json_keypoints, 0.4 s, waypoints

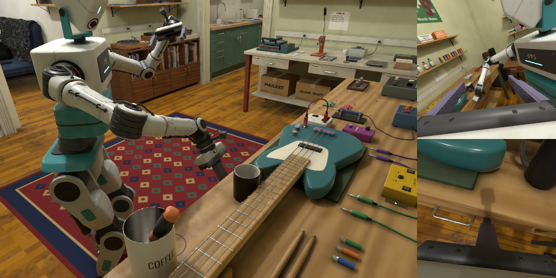R 588 -337 49, 43 -34 -84, -62 -78 0, 0. L 389 109 501, -14 -97 -21, -95 19 -24, 128. Camera 403 -1170 696, 11 88 -46, 99 -13 -1
{"right": {"points": [536.1, -295.8, 148.9, 594.0, -328.7, 48.6, 581.6, -344.3, 48.5]}, "left": {"points": [406.1, 225.0, 526.2, 318.9, 123.1, 482.7, 459.7, 94.8, 518.7]}}

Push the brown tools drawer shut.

{"right": {"points": [541.2, -301.2, 149.3, 599.6, -335.0, 49.5, 587.1, -350.6, 49.5]}, "left": {"points": [406.2, 224.9, 526.0, 318.9, 123.0, 482.7, 459.7, 94.7, 518.6]}}
